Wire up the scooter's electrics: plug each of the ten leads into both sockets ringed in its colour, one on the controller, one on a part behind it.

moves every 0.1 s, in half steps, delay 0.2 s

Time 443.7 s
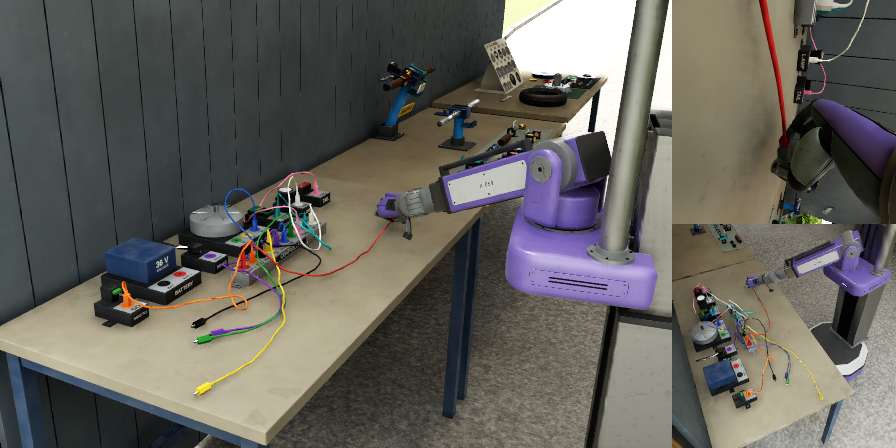C521 R544694760530559575409493541000t517535604i518562604m507533573r492529566l483531559e568652695

R500488500t501509495i502491495m500500499r500500497l501500500
R500478500m500500497l500500498
R497472500t501510494r500500496
R494470501499502502500m500500497r500500497
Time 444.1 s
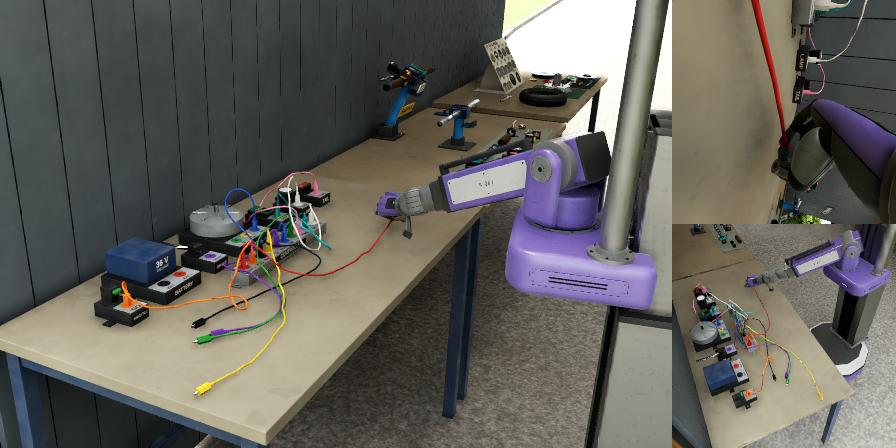C521 R543692761530559575409493541000t517535604i519560603m507533574r492529567l483530559e568651695

R488472499499504504500l501500499
R479474494497504508500t501510494r500500498
R473474489494506511500
R465468486491510515500
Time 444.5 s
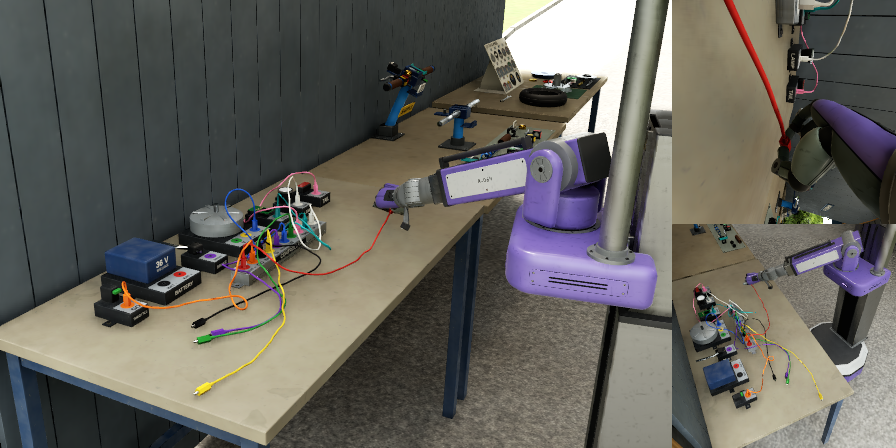C521 R542686760530560574410491543000t517535604i519560603m507533570r492529565l483530557e567646695

R458464483488514519500
R450462477486518525500
R444460472484520528500
R436454466481522531500
